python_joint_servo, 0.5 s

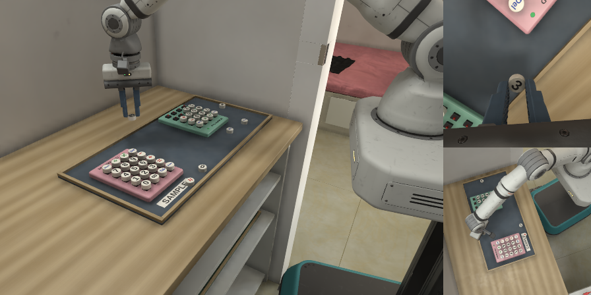R joints -4 54 76 1 50 62, 713 52 101, 0 0 -100, 85 52 0, 19. Torso joints 540. Base. Camera 278 765 482, 22 -83 -51, -96 -28 4
arm.servo_j([-0.063, 0.949, 1.321, 0.011, 0.875, 1.074])
arm.gripper.move(0.019)
torso.move(0.540)
base.move(0.000, 0.000, 0.000)

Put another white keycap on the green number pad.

arm.servo_j([0.091, 0.885, 1.481, 0.008, 0.784, 0.000])
arm.gripper.move(0.000)
